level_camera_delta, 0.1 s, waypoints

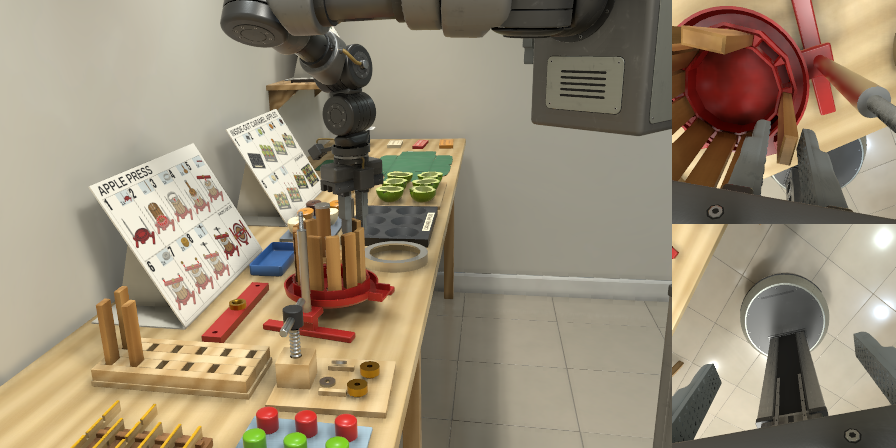R 390 69 1213, 0 100 0, 83 0 56, 110. L 17 357 1156, 0 100 0, 81 0 59, 24. Base. Camera 511, -1 29 96, 100 5 0

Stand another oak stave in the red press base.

R500500500 L500499500500499500500 B500500500
